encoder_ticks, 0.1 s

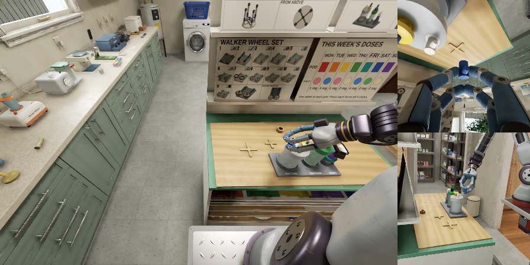R joints 47 21 135 61 47 125, 565 -156 227, 43 47 -77, -73 69 1, 11, tips 18 -13 146, 18 14 146, -18 6 143, -18 -5 143. Torso joints 546. Base. Head 0 47. Camera 206 190 657, 68 0 -73, 0 -100 0
2579,2288,3585,2741,2582,3468,11,18,-13,146,18,14,146,-18,6,143,-18,-5,143,546,0,0,2048,2049,2584

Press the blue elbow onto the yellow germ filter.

2605,2262,3581,2820,2540,3542,0,18,1,140,18,-8,136,-18,-7,137,-18,8,136,546,0,0,2048,2049,2584
